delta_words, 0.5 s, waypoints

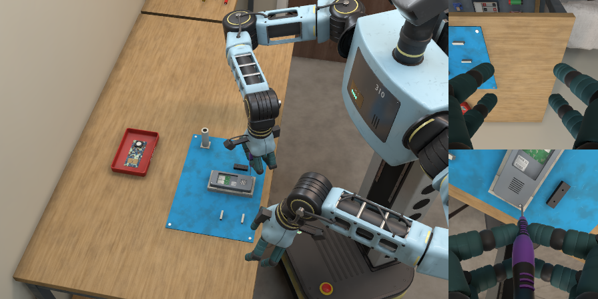R 88 1048 779, 1 100 2, -36 -2 93, 3, tips 18 -10 107, 19 9 107, -19 5 109, -19 -5 109. L 78 957 497, -34 94 7, -19 0 -98, 58, tips 19 37 131, 19 -36 131, -19 -37 131, -19 36 131. Base. Camera 1135, 0 79 62, 100 0 0

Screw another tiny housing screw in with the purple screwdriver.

R left 17 away 11 ccw 75 close 3t499510492i508485486m500483483r500517483 L tipaway 0 open 1t500500500i500500500m500500500r500500500
